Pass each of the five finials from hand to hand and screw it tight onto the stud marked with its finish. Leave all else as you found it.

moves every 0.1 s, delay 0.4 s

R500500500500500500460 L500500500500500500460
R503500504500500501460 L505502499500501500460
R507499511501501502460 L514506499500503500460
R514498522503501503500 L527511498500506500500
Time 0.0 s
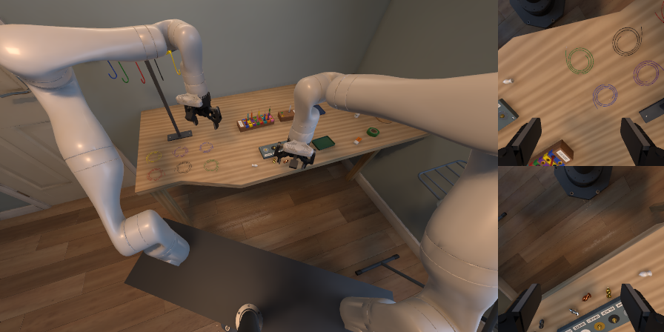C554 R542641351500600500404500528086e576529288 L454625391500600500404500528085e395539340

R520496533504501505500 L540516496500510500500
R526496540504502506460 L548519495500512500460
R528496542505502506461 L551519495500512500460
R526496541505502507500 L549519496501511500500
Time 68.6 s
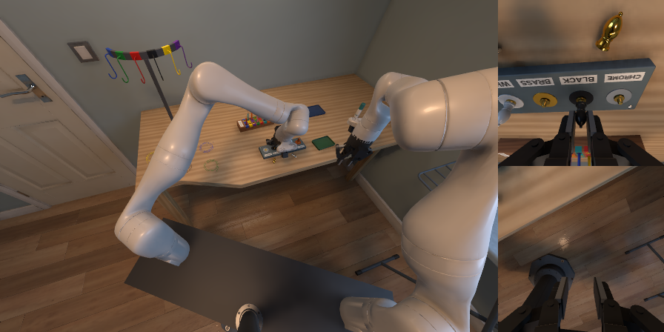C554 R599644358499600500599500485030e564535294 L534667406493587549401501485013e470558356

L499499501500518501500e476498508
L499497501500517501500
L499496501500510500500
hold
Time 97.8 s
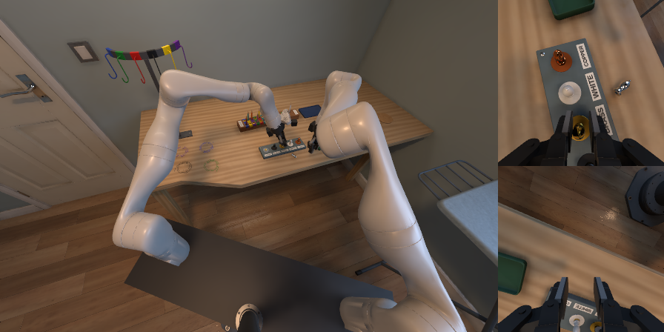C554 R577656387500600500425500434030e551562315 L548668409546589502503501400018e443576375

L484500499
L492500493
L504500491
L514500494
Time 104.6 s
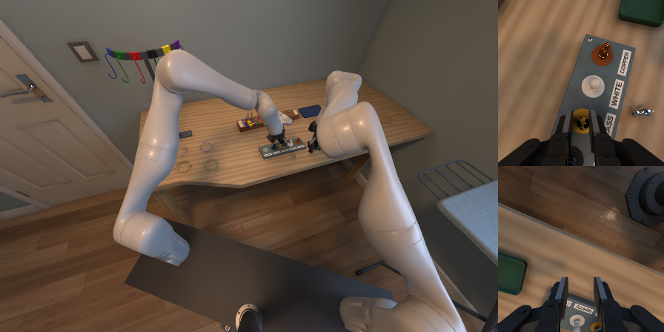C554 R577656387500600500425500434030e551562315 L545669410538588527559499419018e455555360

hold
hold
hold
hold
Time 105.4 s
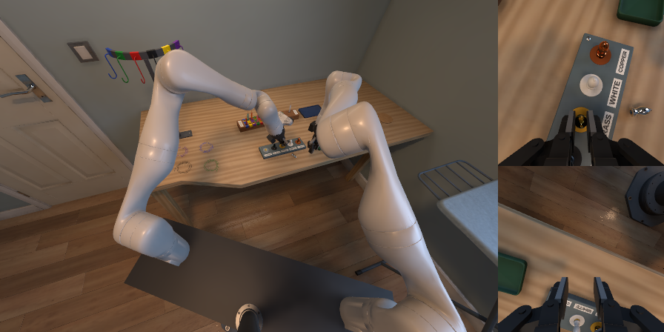C554 R577656387500600500425500434030e551562315 L545669409539588526558498419012e455555360

L500500500500518500500
L500500500500518500500
L500500500500518500500
L501500500499518500500
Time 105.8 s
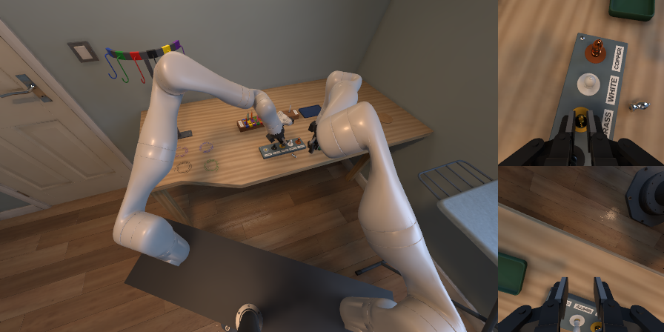C554 R577656387500600500425500434030e551562315 L545669409541588522549499413012e449559364

L501500500499518500500
L501500500500514499500
L501500500500507499500
L501500500500502500500
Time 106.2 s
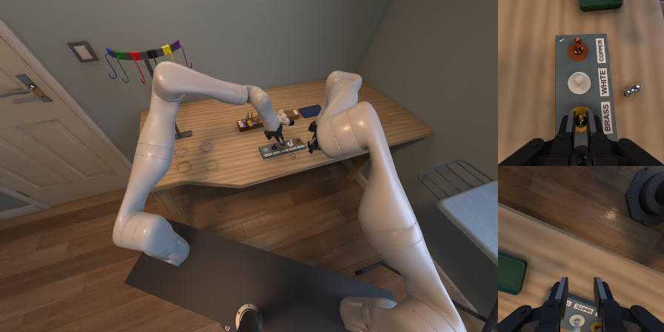C554 R577656387500600500425500434030e551562315 L544669409545589510523499403013e441569372

hold
hold
R500500500500500500491 L501500500500500500518
hold
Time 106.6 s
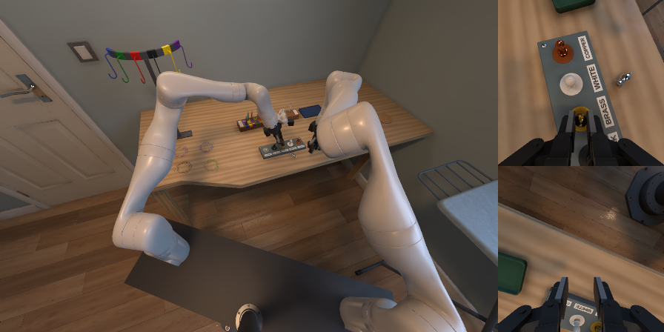C554 R577656387500600500425500434030e551562315 L544669410547588500503498400012e439577377

hold
hold
hold
hold
R498501501 L499497500
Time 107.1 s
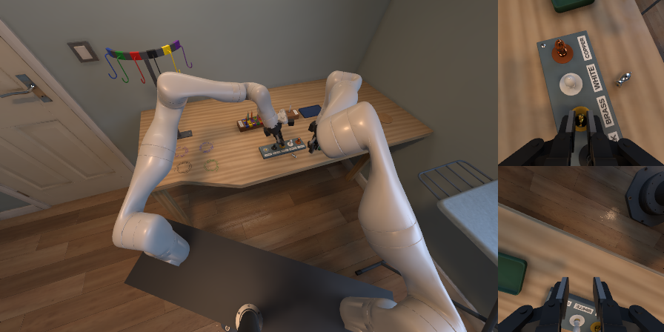C554 R577656387500600500425500434021e551562315 L545669410547588500503498400018e439577377

R493502503 L499489500
R485503506 L497477500499499500500
R475505511 L491466499497496501500
R469507515 L484463498494493501500
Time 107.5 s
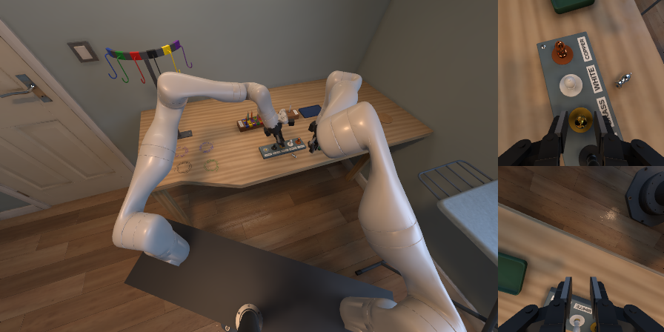C554 R577656387500600500425500434021e551562315 L545669410547589500503498400031e439577377

R466510516 L478469497490490501500e484487494
R470514514 L473477497488489502500e483491496
R479521509 L473479497488489503500e485491495
R491523505 L478482497490490502500
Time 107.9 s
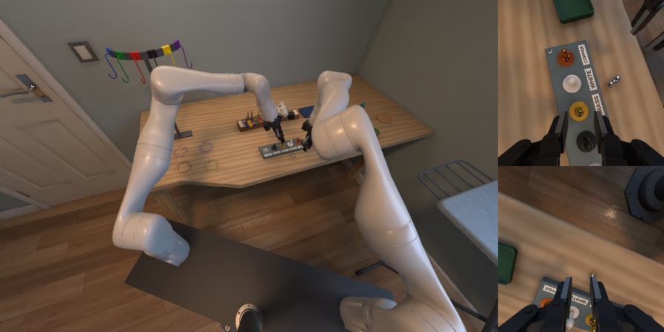C554 R569658391500600500425500434021e549565316 L542657409546589499507495400031e438572374

R498517503 L485488498493493502500
R500509501 L491494499496497501500
R501504499
hold
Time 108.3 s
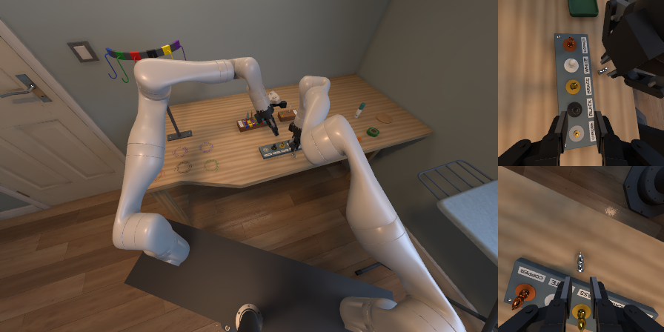C554 R557667396500600499425500434021e546575320 L530645407545589492526478406031e429565371

R500500500 L500501499500500501500
hold
hold
R500504500
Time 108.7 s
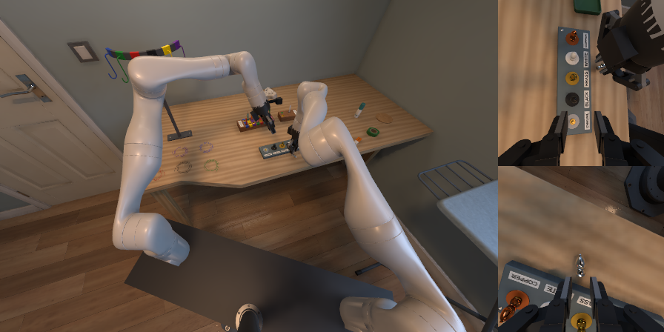C554 R557669396500600500425500434021e545576320 L527644407544589490529475408031e428564370

R500509500
R500513500500499500500e495509502
R500514500500498500500e495509502
R499510500
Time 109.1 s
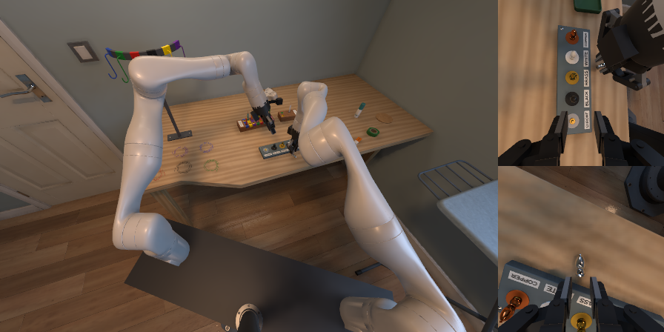C554 R557670396500600500425500434021e545576320 L527644407543590490529475408031e429564370

R500507500
hold
hold
hold
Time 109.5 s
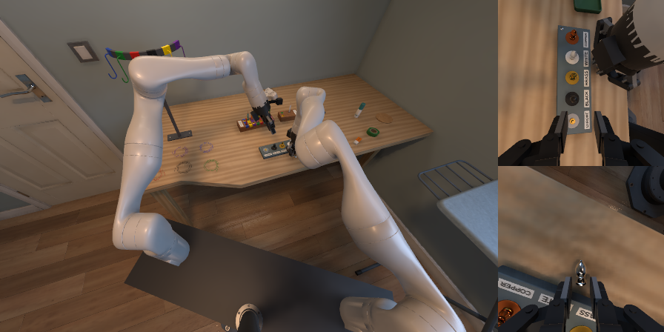C554 R557675396500600500426500432021e544579321 L527644407543590490529475408031e429564370

R500500500500500500479
hold
hold
hold
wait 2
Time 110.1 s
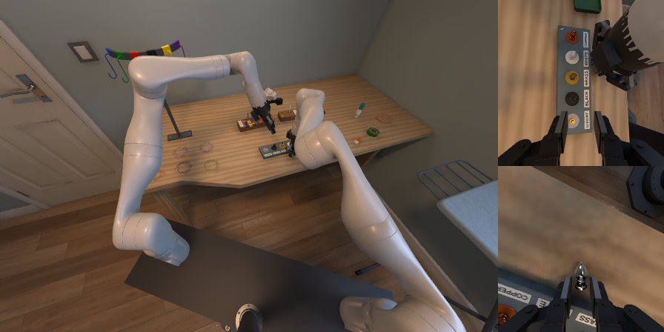C554 R557676396500600500426500432021e544580321 L527644407543590490529475408031e428564370

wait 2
R500491501501497500500
R499482501503494501500
R498478501505489502500 L500500500499499500500
R498483500505485502500 L501500500
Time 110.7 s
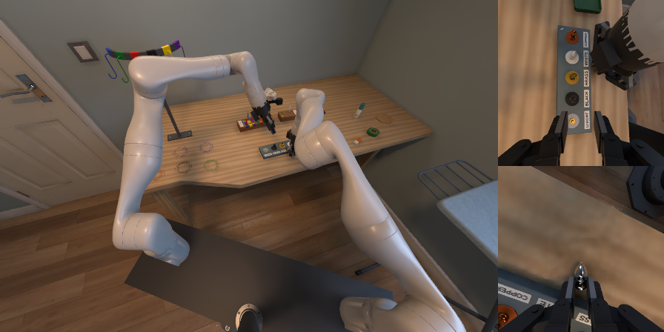C554 R557676396500600500426500432013e544580321 L527644407543590490529475408031e429564370

R497488500506484503500
R496490501507484503500 L501500500
R496494500507484502500 L501500500499499500500
R496496500507484501500 L502501500
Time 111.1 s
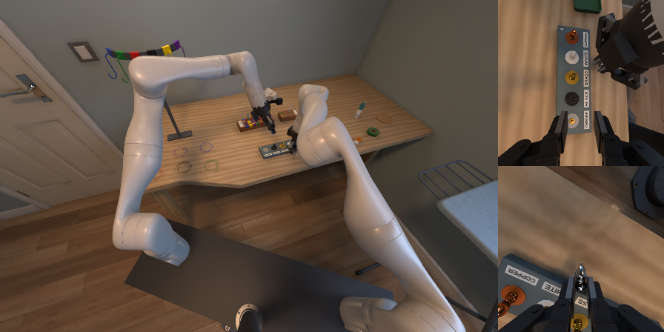C554 R557669397497600505436502423013e544572317 L527644407544589490530475408031e429564370

R496496500508484501500 L502501500499499501500
R495497500508484501500 L502500500498498501500
R496498500508484500500 L502500499498498500500
R496498500508485500500 L502502499499498500500
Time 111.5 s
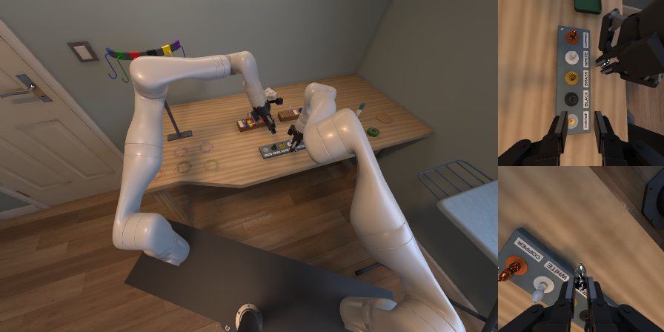C554 R555666397492599512454507411013e545565313 L528644407544589489530474408031e429564371

R495497500509485500500e505487491 L503501500499498501500
R496497500509484499500e506487492 L503500500498498501500
R495498500509484499500e508487493 L503501499498498500500
R497498501509485499500 L502502500498498500500
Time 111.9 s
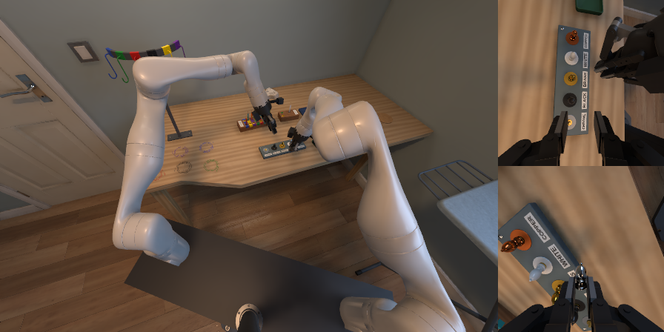C554 R554665397487597521478518404013e547558309 L529644407543589488533472410031e431565371

R497498500509485499500 L503501499497498501500
R497497500510486498500e519485494 L503500499497498501500
R495498500510486497500e527483495 L504501499498498501500
R496498500510485497500e534484497 L503500500499497501500
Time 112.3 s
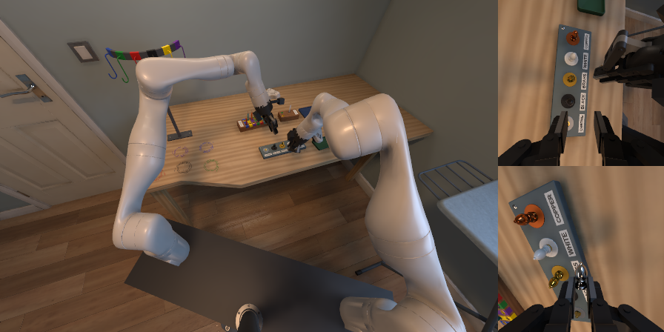C554 R551664397480593531505533406013e551551305 L530645407543589487536470412031e432566371

R496497500510485497500e538486498 L503501500498497501500
R496497500511486497500e542488499 L503500500498498500500
R496497500511487497500e542492500 L503501499498498500500
R496498499510487497500e544495502 L503501499498498501500
